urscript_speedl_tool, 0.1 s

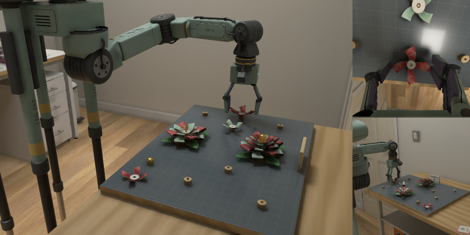R 215 392 1008, 0 100 0, -95 0 32, 83. Base. Camera 449, 0 39 92, 100 0 0

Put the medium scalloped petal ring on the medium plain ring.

speedl(in_tool([0.041, 0.027, -0.122, 0.00, 0.00, 0.22]), a=5)
rq_move(85)
set_base([0.000, 0.000, 0.00])
